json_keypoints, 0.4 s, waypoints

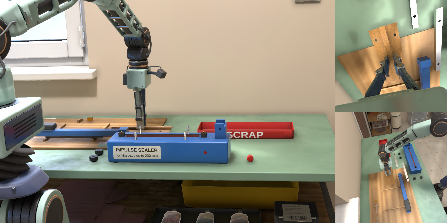R 634 -217 43, -1 1 -100, -100 2 1, 15. Base. Camera -1110 -613 504, 96 17 -23, 16 -99 -5
{"arm": {"points": [635.3, -218.1, 162.5, 652.0, -217.0, 42.4, 616.7, -216.4, 42.7]}, "base": [0.0, 0.0, 0.000]}

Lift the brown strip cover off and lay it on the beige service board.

{"arm": {"points": [633.4, -219.3, 153.8, 648.1, -218.2, 33.8, 618.8, -217.7, 33.8]}, "base": [0.0, -0.1, 0.000]}
